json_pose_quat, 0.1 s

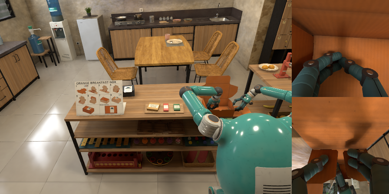R 586 -121 838, -6 70 -71, -100 -8 0, 39, tips 0 -34 145, 12 22 146, -12 23 146. L 602 60 821, 34 -1 -94, -2 -100 0, 0, tips 0 5 145, 12 -5 146, -12 -3 144. Base. Camera -726 520 1813, 84 6 -54, 3 -100 -6
{"right": {"position": [0.586, -0.121, 0.838], "rotation": [0.258, -0.679, 0.627, 0.282], "gripper": 0.039, "thumb": [0.000, -0.034, 0.145], "index": [0.012, 0.022, 0.146], "middle": [-0.012, 0.023, 0.146]}, "left": {"position": [0.602, 0.060, 0.821], "rotation": [0.002, 0.985, -0.011, 0.174], "gripper": 0.000, "thumb": [0.000, 0.005, 0.145], "index": [0.012, -0.005, 0.146], "middle": [-0.012, -0.003, 0.144]}, "base": [0.000, 0.000, 0.000]}

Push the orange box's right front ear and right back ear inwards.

{"right": {"position": [0.586, -0.106, 0.837], "rotation": [0.256, -0.684, 0.622, 0.284], "gripper": 0.032, "thumb": [0.000, -0.029, 0.144], "index": [0.012, 0.021, 0.145], "middle": [-0.012, 0.021, 0.145]}, "left": {"position": [0.601, 0.059, 0.815], "rotation": [0.003, 0.985, -0.011, 0.172], "thumb": [0.000, 0.003, 0.144], "middle": [-0.012, -0.003, 0.146]}}
